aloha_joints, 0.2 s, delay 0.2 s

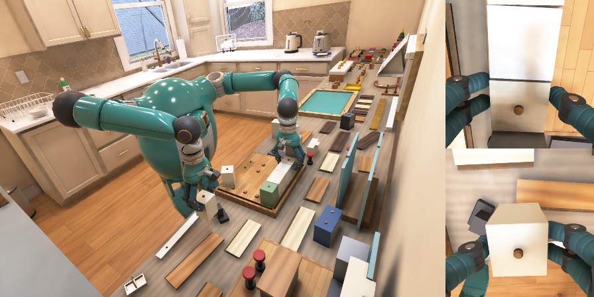R joints 121 64 -109 96 -64 72 -58, 491 -213 163, 1 0 -100, 25 -97 0, 43, tips 0 -31 146, 12 29 146, -12 29 146. L joints 88 56 -72 92 -89 87 -111, 505 181 88, 1 1 -100, -97 -24 -1, 53, tips 0 35 145, 12 -35 147, -12 -35 146. Torso joints 477. Base. Camera 966 -454 639, -70 50 -51, 64 76 -13
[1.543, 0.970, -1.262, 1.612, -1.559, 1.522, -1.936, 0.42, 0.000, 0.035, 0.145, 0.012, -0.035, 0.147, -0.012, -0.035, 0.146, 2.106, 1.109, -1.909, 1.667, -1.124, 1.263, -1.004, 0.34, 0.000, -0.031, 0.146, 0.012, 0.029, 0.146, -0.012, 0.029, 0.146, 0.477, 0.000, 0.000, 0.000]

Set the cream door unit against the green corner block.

[1.547, 0.971, -1.260, 1.610, -1.554, 1.526, -1.938, 0.46, 0.000, 0.038, 0.145, 0.012, -0.037, 0.147, -0.012, -0.037, 0.146, 2.106, 1.103, -1.907, 1.668, -1.124, 1.262, -0.997, 0.22, 0.000, -0.016, 0.142, 0.012, 0.018, 0.144, -0.012, 0.017, 0.143, 0.477, 0.000, 0.000, 0.000]
